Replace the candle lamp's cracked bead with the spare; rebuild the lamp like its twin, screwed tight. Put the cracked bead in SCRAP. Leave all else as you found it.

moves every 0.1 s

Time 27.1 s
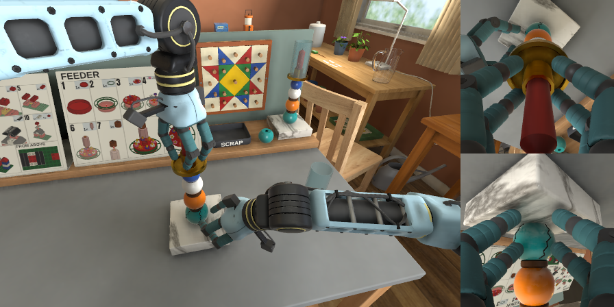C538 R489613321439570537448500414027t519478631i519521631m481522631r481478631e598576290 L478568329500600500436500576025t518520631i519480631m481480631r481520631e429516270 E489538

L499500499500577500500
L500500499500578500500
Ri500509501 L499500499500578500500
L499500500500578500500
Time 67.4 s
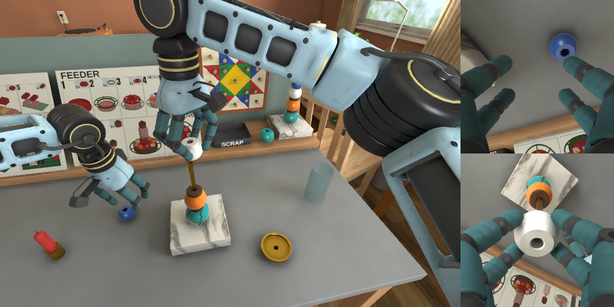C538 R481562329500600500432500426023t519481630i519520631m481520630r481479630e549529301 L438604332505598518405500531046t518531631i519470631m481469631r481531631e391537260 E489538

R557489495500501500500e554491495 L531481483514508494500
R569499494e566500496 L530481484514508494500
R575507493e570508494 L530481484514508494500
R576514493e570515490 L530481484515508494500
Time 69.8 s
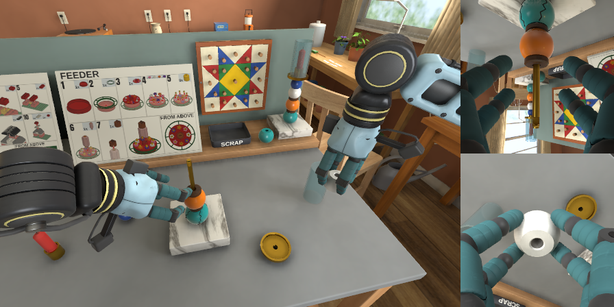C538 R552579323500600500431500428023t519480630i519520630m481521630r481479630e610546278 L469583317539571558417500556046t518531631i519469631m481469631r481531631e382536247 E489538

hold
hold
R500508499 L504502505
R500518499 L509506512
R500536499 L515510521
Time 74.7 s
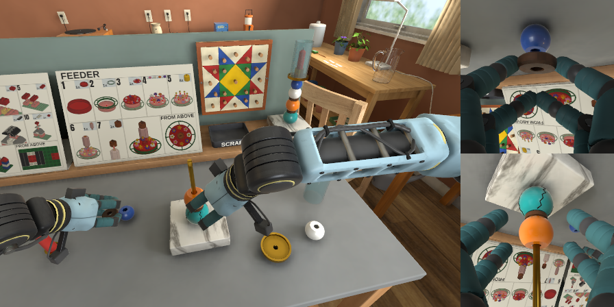C538 R489592318461584537431500428052t519466631i519535631m481535631r481466631e587545299 L426609329517571569403500525029t518522630i519477631m481494626r481505626e372553231 E489538

hold
hold
L501499499
R502500500
L502499499
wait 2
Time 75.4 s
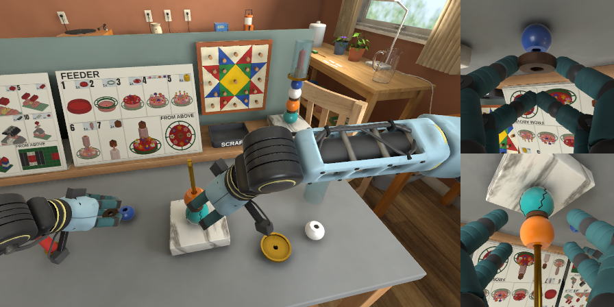C538 R489592318461584537431500428052t519466631i519535631m481535631r481466631e588545298 L426609329517571569403500525029t518522630i519477631m481494626r481505626e372553231 E489538

hold
hold
R496503504 L503501507
R490507510 L505505515
R482512518 L507510525
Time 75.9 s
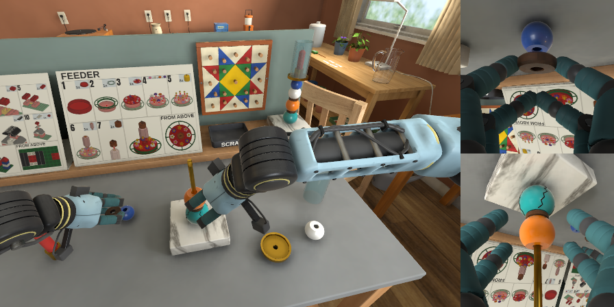C538 R487594320461584537431500428052t519466631i519535631m481535631r481466631e586546299 L427610332517571569403500525029t518522630i519477631m481494626r481505626e373553234 E489538

R477516523 L509514530t500481494i500532486
R475517523 L508516524500500500500
R478515520 L505516514
R485510513 L502511505
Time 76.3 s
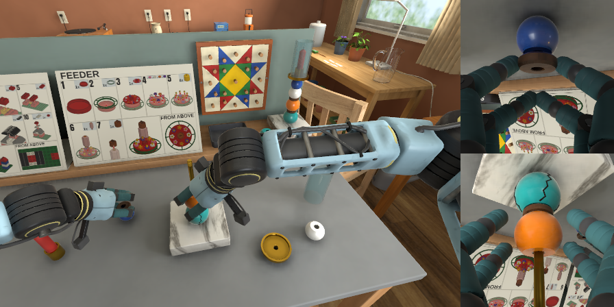C538 R480599327461584537431500428052t519466631i519535631m481535631r481466631e579548303 L429615339517571568403500525029t518523631i519478631m481494626r481505626e376553242 E489538

R492505507t500506501i500494501m500494500r500506501 L501506500t500485496i500524491m500509496r500491496
R497502502501499500500t500512501i500488501m500488500r500512501 L501502499500498500500t500495499i500508498m500503499r500497499
R499500501501498500500t500511500i500488500m500488499r500512500 L501501499500497500500t500501500i500499500m500499500r500501500
Rt500503499i500495499m500494499r500505499 L501501498t500503500i500497500m500497500r500503500
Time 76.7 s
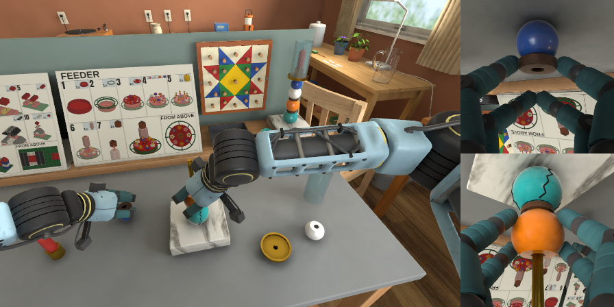C538 R479600329461584537431500427036t519475632i519527632m481528632r481473632e577549304 L429616340516571569403500523032t518524631i519477631m481493627r481506626e376554243 E489538

Rt500507497i500487496m500486496r500513496 L500500497t500505500i500495500m500495500r500505500
R501499499500499500500t500515494i500477491m500475491r500524491 L499497492t500509500i500490500m500483503r500518503e499497496
Rt500519493i500472489m500471488r500529488 L498494487t501507500i500493500m500481504r500520504
R501495499m500472489 L497492481t501502500i500497500m500483504r500518504
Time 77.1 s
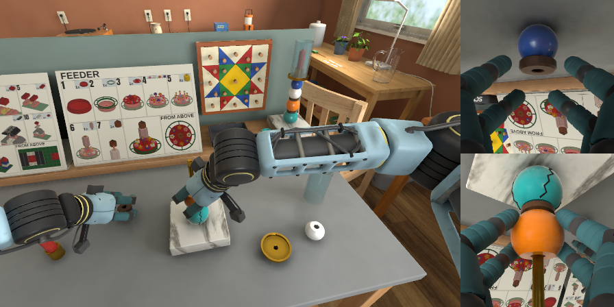C538 R479600328460584537432500426031t519477630i519524630m481525630r481475630e577549304 L428615337516571569402500522048t518533631i519468631m481477630r481522629e376553242 E489538

R501489499t499516495 L495490476r500511502
R501478499t499513496i500477492m500476491r500524491 L495489473m500494501r500506501
R501467499t499510498i500482495m500481494r500519494 L496489472
R500458499t499511497i500481494m500479493r500521493 L498489475
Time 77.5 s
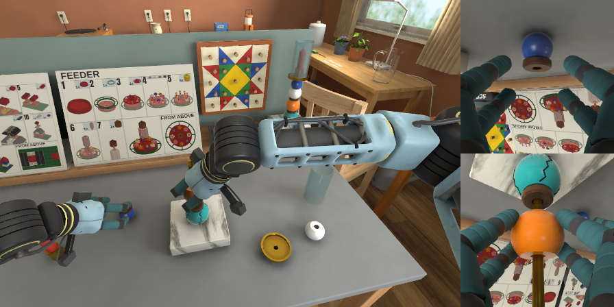C538 R479593329460584537432500426032t519476630i519525630m481526631r481475630e577547303 L427612329516571569402500522047t519531631i519469631m481470631r481530631e373554233 E489538

R501453499t499514496i500478492m500476492r500524492e499478495 L501490478500501500500
R500452499t500516495i500475490m500473490r500527490 L507490482500502500500
R501452499t500517494i500474489m500472489r500528489 L514490485500504500500
R501452499i500474490 L523489488500506500500
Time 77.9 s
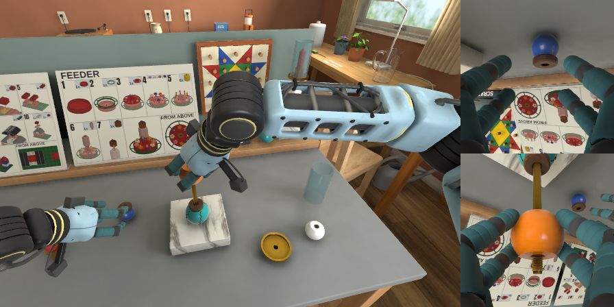C538 R479578329460584537432500426031t519477630i519524630m481525631r481475630e577540302 L429609324517570569403500524047t519531631i519469631m481469631r481530631e372555228 E489538

R501452499t499516495 L530488490500508500500e503491510
R502453500 L535487492500509500500
R504455501 L538487493500509500500
R515464509500502501500 L538488494500509500500
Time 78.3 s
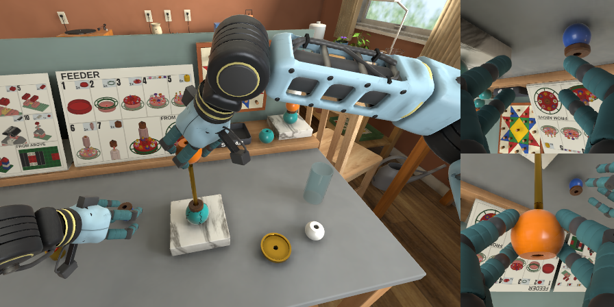C538 R479564329460584537432500426031t519477630i519524630m481525631r481475630e576535301 L439606321523571567406500533047t519531631i519469631m481469631r481530631e372552231 E489538

R528474518500504501500 L539488495500509500500
R543486529500506500500 L539487495500510500500
R553497535500508500500e533510489 L540488494500510500500
R558509539500509500500e536515487 L539487494500510500500e511486524
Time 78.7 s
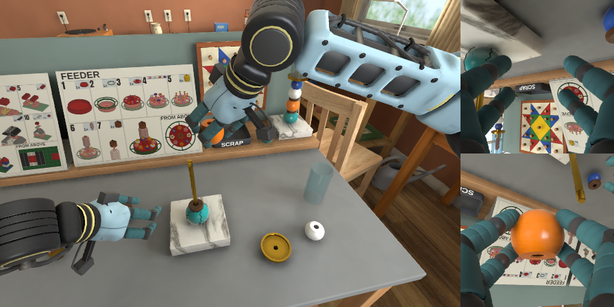C538 R492559338462584539428500431031t519477630i519524630m481525631r481475630e582536298 L452602319530571564410500543047t519531631i519469631m481469631r481530631e375549238 E489538

R559519539501509500500e537518486 L539488494500509500500
R557530538501508500500e534522487 L537488495500509500500
R553538535500508500500e532525487 L535489495500509500500
R546542530500507499500e525522489 L530490496500508500500
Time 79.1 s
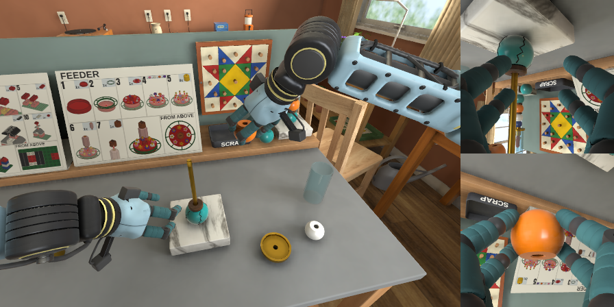C538 R509569350465584542422499438031t519477630i519524630m481525631r481475630e593542294 L463598318536571561414500551047t519531631i519469631m481469631r481530631e378545245 E489538

R539541525500506499500 L525492496500507500500
R528531517 L518494497
R518519510 L513495497500503499500
R508509504
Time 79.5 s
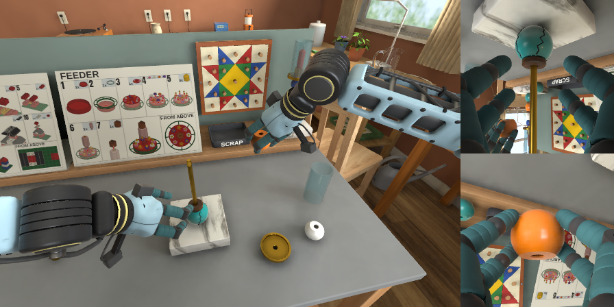C538 R518578356468584543420500441031t519477630i519524630m481525631r481475630e599547291 L469596317539571559417500555047t519531631i519469631m481469631r481530631e381542250 E489538

R503503501500501500500
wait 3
R500499499
hold
R499499499
L499500499
hold
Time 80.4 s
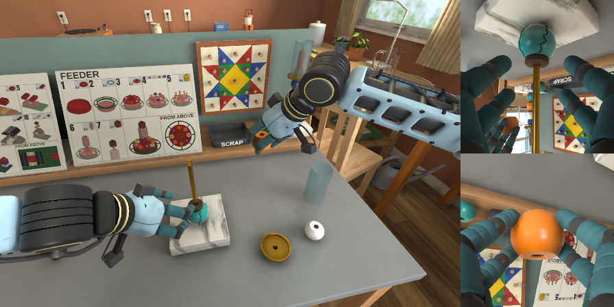C538 R519579356468584544419500441031t519477630i519524630m481525631r481475630e599548291 L469596317540571558417500556047t519531631i519469631m481469631r481530631e381542250 E489538

hold
hold
R500507499501500500500 L505503505
R500517499 L509506512
R500536499 L516510521
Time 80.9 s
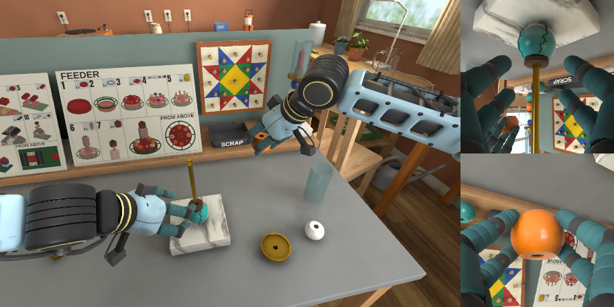C538 R519580357468584544419500441031t519477630i519524630m481525631r481475630e599548291 L470597318540571558417500556047t519531631i519469631m481469631r481530631e382543252 E489538

R501552499 L520513528
R500565498 L521514530
R501571498e503521500 L520513528e522503528
R500570497e501520501 L515509520
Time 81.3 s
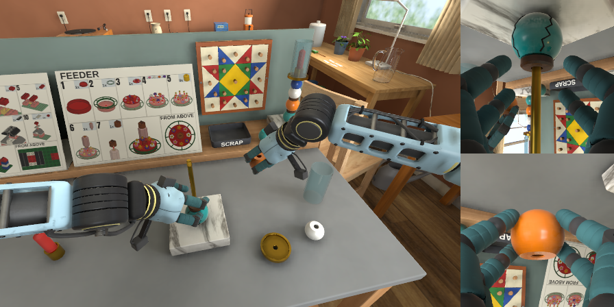C538 R518596357468584544419500441031t519477630i519524630m481525631r481475630e601555290 L476601326540571558417501556047t519531631i519469631m481469631r481530631e389544261 E489538

R500566497e499518503 L509505512501500500500t500494500i500506500m500506500r500495500
R500556497 L504502505501499500500t500488500i500512500m500512500r500489500
R500545498501500500500 L501500502501497500500t500496500i500503500m500502500r500498500
R500530498 Lt500494499i500510498m500510498r500490499
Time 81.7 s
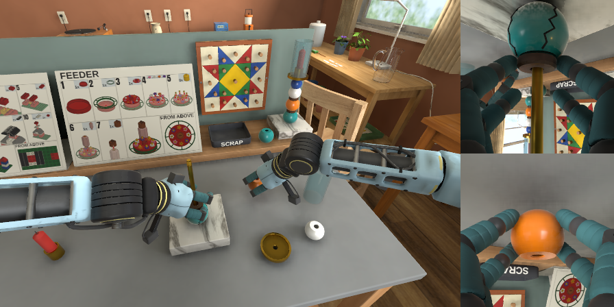C538 R519618356468584544419500441031t519477630i519524630m481525631r481475630e600560291 L479603331539571559417500555033t519524631i519475631m481477631r481524631e392544264 E489538

R500517498t499511497i501480493m501478492r501522492 Lt500489496i500520493m500518494r500482494
R500507499500499500500t500504499i500493498m500492498r500508498 Lt500481493i500530488m500528488r500472488
R500501499500497500500t500499500i500501500m500501500r500499500 Li500528488r500478490
R502499497t500497500i500503500m500503500r500497500 Lt500480493i500530487m500515493r500485493
